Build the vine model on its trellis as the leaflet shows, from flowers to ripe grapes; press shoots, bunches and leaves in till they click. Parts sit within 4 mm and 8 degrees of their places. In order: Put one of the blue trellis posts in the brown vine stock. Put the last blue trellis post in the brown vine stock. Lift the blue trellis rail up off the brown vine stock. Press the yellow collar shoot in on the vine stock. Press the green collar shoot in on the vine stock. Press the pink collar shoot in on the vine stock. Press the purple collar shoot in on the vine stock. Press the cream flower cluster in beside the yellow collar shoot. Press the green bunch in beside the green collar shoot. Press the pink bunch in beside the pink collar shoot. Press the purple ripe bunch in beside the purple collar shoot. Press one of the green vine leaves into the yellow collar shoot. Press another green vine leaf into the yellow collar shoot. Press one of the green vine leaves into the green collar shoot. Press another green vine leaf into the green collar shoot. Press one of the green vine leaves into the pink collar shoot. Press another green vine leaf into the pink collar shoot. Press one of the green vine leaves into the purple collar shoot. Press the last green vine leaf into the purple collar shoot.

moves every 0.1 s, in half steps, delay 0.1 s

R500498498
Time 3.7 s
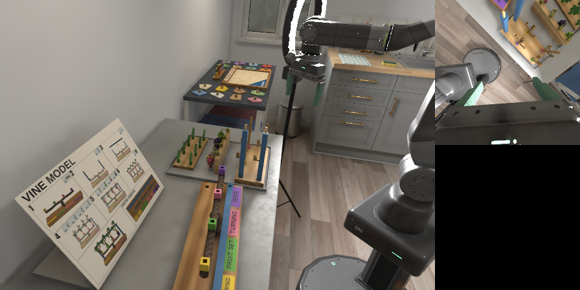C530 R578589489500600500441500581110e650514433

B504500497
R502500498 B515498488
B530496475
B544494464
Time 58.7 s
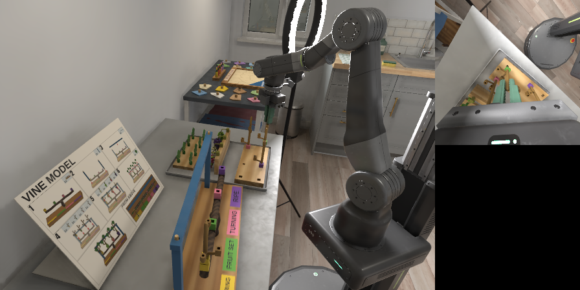C530 R558625520500600500554500416008e593523447

R458432440500458500500
R438444419500440500500
R427450402500428500500
R426452396498424500500
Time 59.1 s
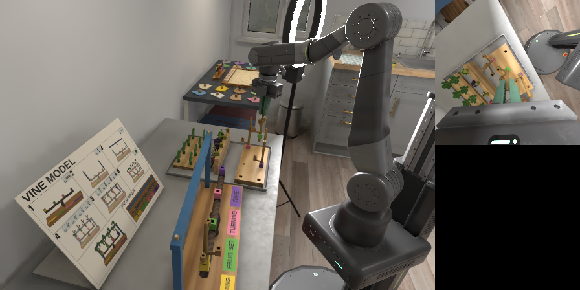C530 R546610504500600501584500446008e596518434

R430454394498422500500
R434458391498422500500
R441464386498422500500
R447470385498422500500
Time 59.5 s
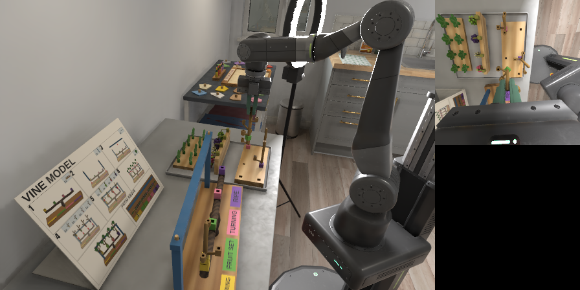C530 R532601481500600500600500500008e599516424

R454476382500420500500
R458480379500420500500
R464484378498422500500
R468486378498422500500
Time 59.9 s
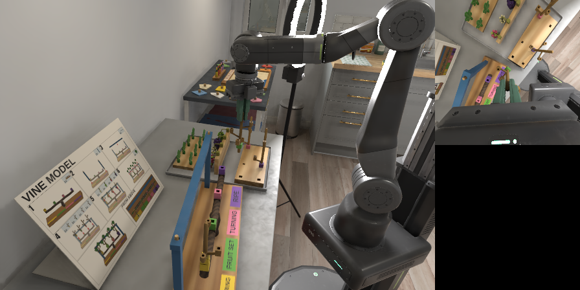C530 R522597456500600501584499555008e603515417

R468488378498422500500
R468488376498420500500
R468488376498420500500
R468488376498422500500
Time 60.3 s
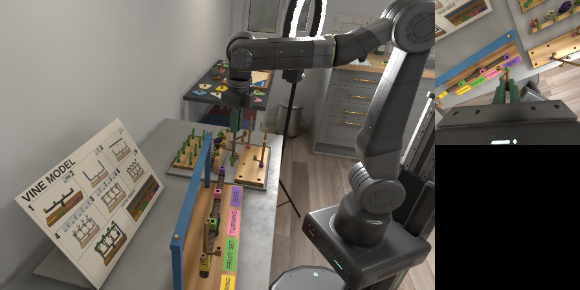C530 R516594431500600501540499592008e604515413

R468488378498422500500
R468488378498422500500
R468488378498422500500
R468488380498422500500
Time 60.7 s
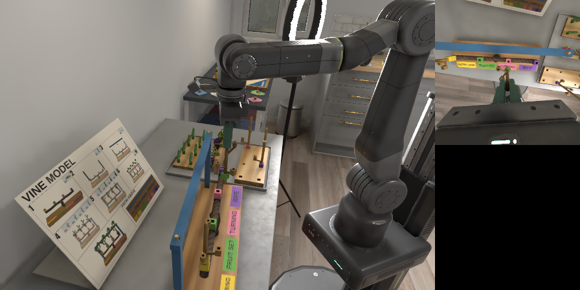C530 R509591405500600500484500599008e600515408

R470490391498430500500
R475496407500440500500
R483516434500458500500
R489536457498474500500
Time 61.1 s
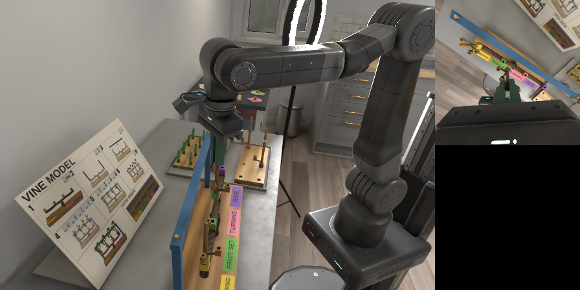C530 R503591385500600501443500582008e593517402

R495540481498486500500
R499530494
R502516502
R502504502
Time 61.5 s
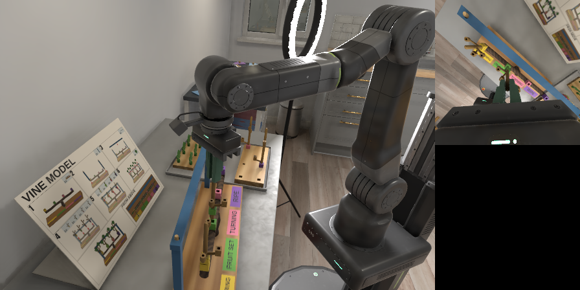C530 R502598382500600500438500579008e591518401

hold
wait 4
R503500504
hold
R502498502
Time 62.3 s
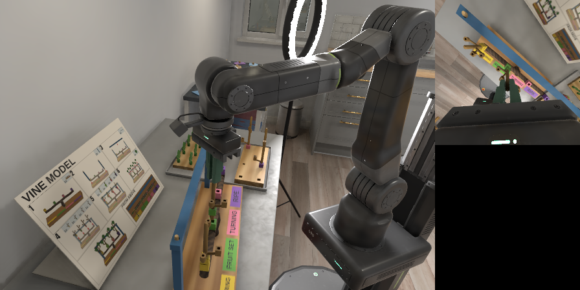C530 R502598383500600500438500579008e591518401

hold
hold
R502504500
R504508499
R502510500
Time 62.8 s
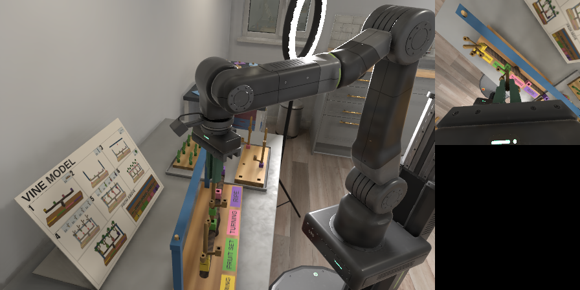C530 R503599383500600500438500579008e591518401

R502506500
R502506502
R502506502
hold
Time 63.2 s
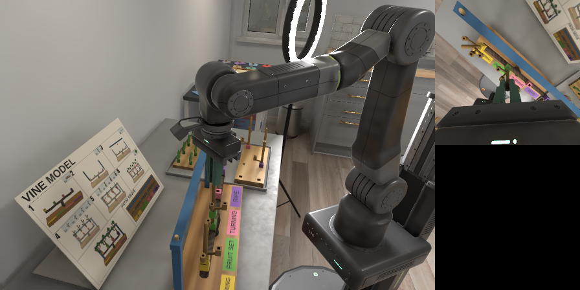C530 R503601383500600500438500579008e590518401

R502502500
hold
hold
R502508502
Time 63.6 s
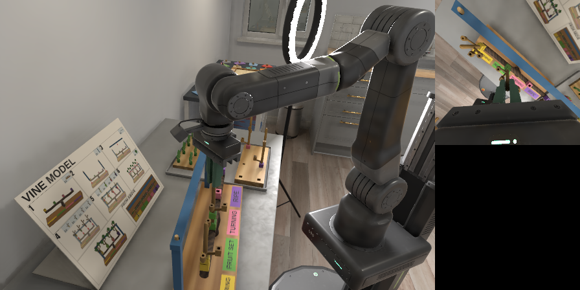C530 R503601383500600500438500579008e590518401

R502516502
R502520500
R502518500
hold
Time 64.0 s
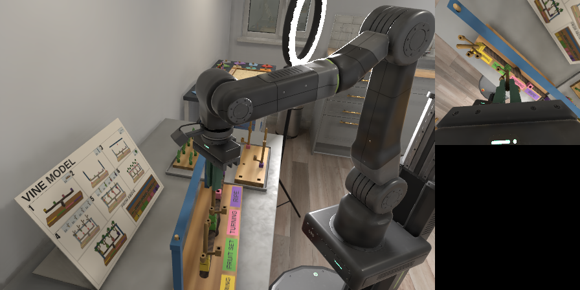C530 R503605383500600500438500579008e589518401

R502506500
hold
hold
R502500500
R502498500
R502496500
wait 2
R502500500
R502504500500500500524
hold
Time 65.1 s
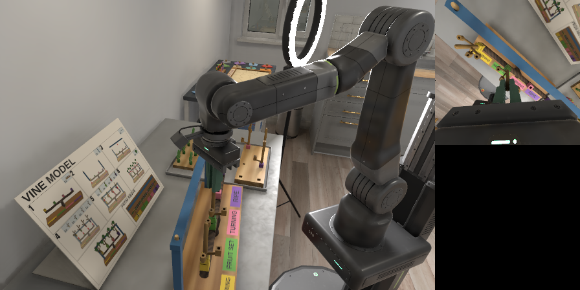C530 R503605383500600500438500579008e589518401

hold
hold
hold
hold
R502482502
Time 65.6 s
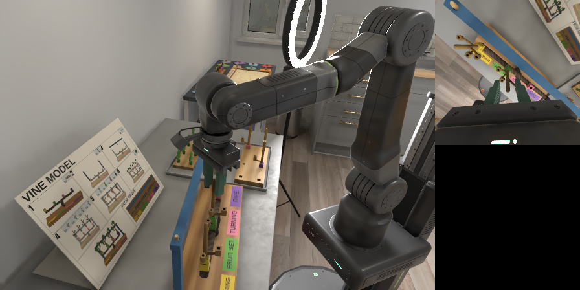C530 R503605383500600500438500579032e589519400

R502460502
R503436506500502500500
R506426511500508500500
R512444535500522500500
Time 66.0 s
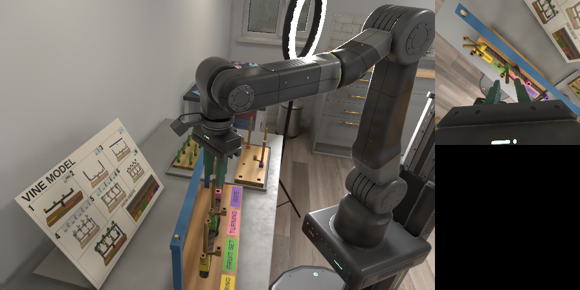C530 R503594384500600500440500580032e592517402

R518474560500538500500
R525500589500558500500
R532514610500572500500
R536518622500578500500
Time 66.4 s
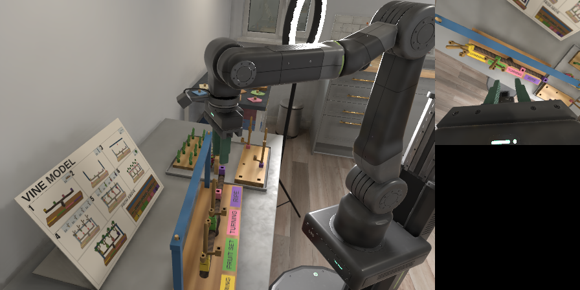C530 R507592398500600500469500595032e596516406

R534518622500580500500
R534520622502582500500
R534520622502582500500
R536518624502580500500
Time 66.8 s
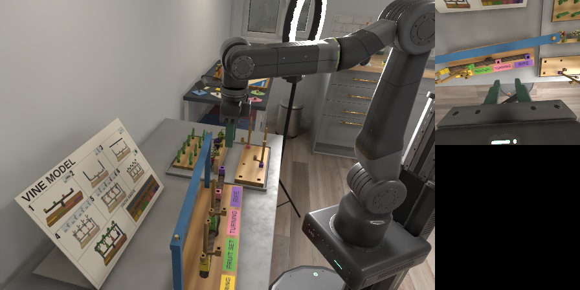C530 R514596424500600499528501596032e603515411

R534518624502580500500
R534520624502580500500
R534520622500580500500
R534520622502582500500
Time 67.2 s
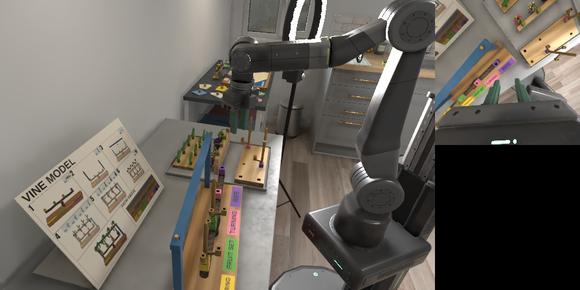C530 R521600450500600499577501564032e603515415

R534520624502582500500
R532520624502580500500
R534518624502580500500
R534518622502580498500
